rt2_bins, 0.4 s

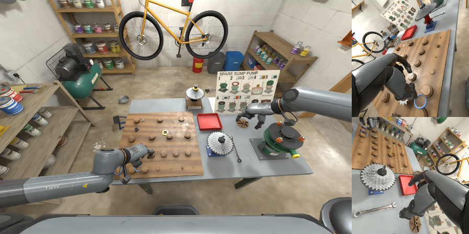R 504 -357 208, 0 -1 -100, 61 80 -1, 50, tips 16 1 124, 28 91 125, 6 44 75, -13 40 66. L 359 155 91, 2 -1 -100, -76 65 -2, 16, tips 17 -24 110, 26 -68 111, 6 -44 75, -13 -40 67. Base. Head 0 50. Camera 127 0 706, 64 0 -77, 0 -100 0

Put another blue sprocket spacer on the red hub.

0 128 128 128 128 128 128 123 128 128 128 128 128 128 128 128 128 128 128 128 120 175 118 129 130 144 174 128 129 127 128 126 129 128 128 128 128 128 128 128 128 128 128 128
